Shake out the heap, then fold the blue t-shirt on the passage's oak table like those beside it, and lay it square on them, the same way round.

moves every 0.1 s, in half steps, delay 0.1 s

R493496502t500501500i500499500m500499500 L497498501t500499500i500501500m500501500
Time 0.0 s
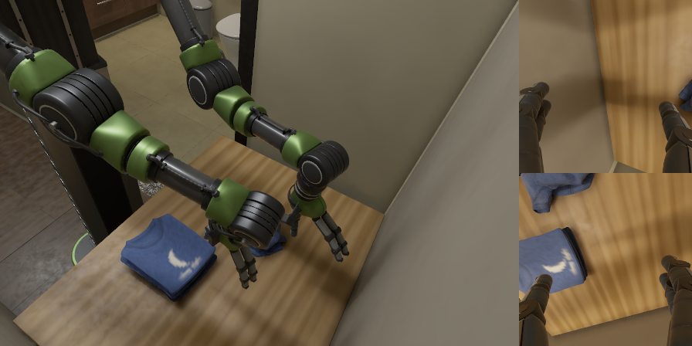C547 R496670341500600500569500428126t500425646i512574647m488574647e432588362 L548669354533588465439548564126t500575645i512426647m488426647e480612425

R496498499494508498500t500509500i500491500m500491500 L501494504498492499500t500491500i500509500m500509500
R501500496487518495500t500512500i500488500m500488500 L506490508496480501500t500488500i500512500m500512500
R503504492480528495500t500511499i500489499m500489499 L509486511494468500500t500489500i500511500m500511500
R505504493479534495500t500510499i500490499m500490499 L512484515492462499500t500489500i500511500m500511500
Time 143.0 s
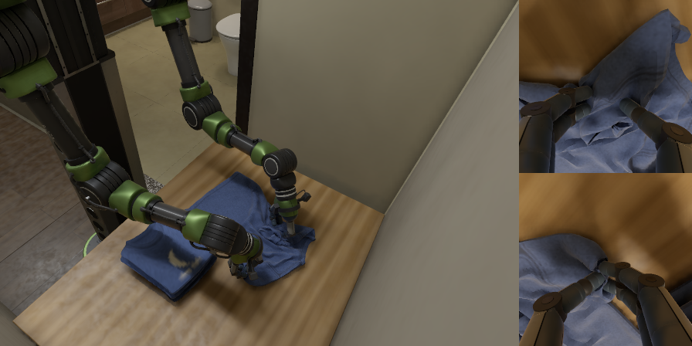C547 R507719358499600500407499464000t500491643i512501645m488501646e413670389 L535719395501600500543500410033t500526645i512476647m488476647e465668471

L475498481
L475498481
L475498481m500500499
L474498483
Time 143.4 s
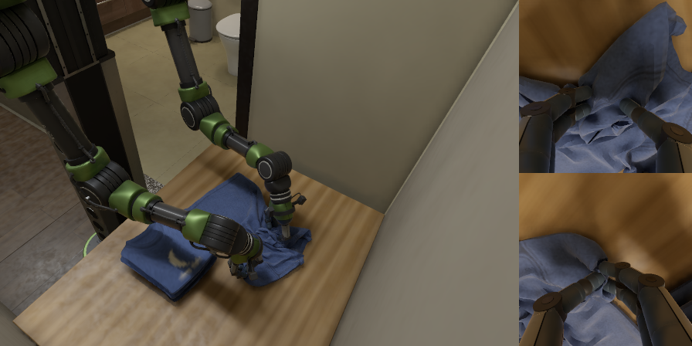C547 R507719358499600500407499464000t500491643i512501645m488501646e413670389 L531719391501600500543500410033t500526645i512476647m488476647e464669470

L476498483
L474498483
L474498483m500500501
L474500483
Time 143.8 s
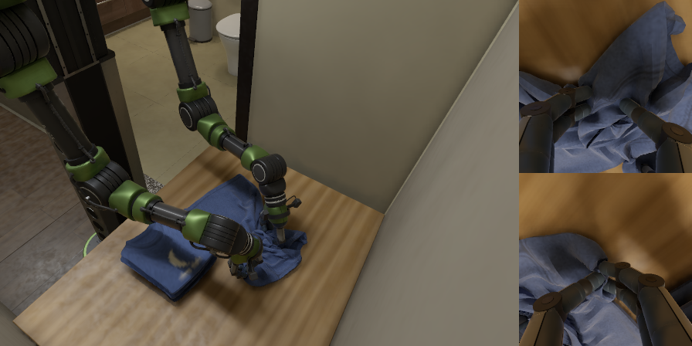C547 R507719358499600500407499464000t500491643i512501645m488501646e413670389 L527719388501600500543500410033t500526645i512476647m488476646e462669470

L476500483
hold
L489498494
hold
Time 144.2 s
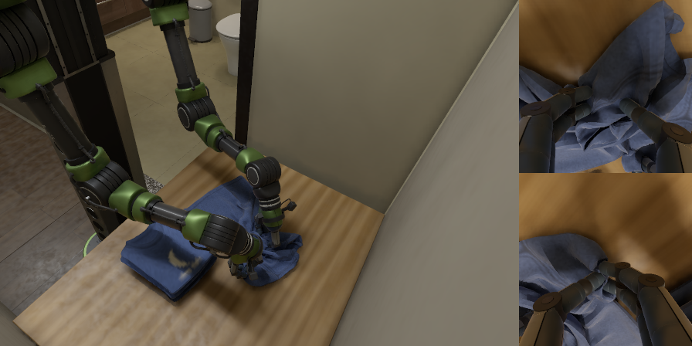C547 R507719358499600500407499464000t500491643i512501645m488501646e413670389 L524719386501600500543500410033t500526645i512476647m488476647e462669469

hold
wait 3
L506500506m500500499
L514500513
L519500517
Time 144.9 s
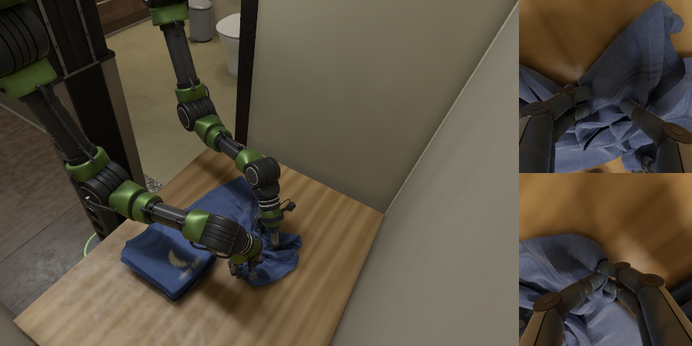C547 R507719358499600500407499464000t500491643i512501645m488501646e413670389 L524719386501600500543500410033t500526645i512476647m488476646e462669469

L521498520499498502500m500499500
L521498520
L523498520
L523498519m500500501
